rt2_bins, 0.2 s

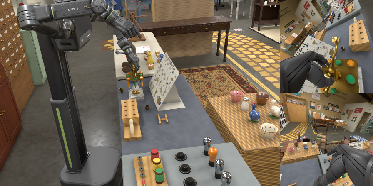R 502 -360 623, 21 44 -87, 90 -44 0, 53, tips 12 -5 104, 12 84 105, 5 37 62, -8 34 55, -18 33 50. L 369 210 221, -1 0 -100, -86 52 0, 32, tips 13 -17 104, 20 -62 106, 5 -61 105, -9 -34 56, -18 -33 49. Base. Camera 762 -1557 961, -18 87 -46, 98 17 -7

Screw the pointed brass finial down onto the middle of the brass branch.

0 128 128 128 128 128 128 88 128 128 128 128 128 128 128 128 128 128 128 128 128 128 128 128 128 128 128 128 128 153 128 128 128 128 128 128 128 128 128 128 128 128 128 128 128 128 128 128
